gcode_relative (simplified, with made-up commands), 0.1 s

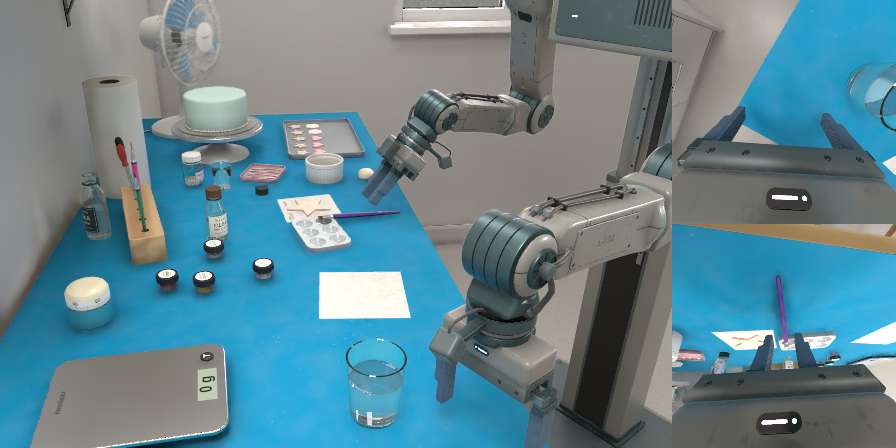R 408 -319 50, 61 -21 -77, 32 95 0, 30. L 724 240 53, 0 0 -100, 0 -100 0, 110. Camera 1172 546 542, -55 -71 -44, -79 61 0

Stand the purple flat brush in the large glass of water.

T1 G91 G1 X0.1 Y0.1 Z-6.1
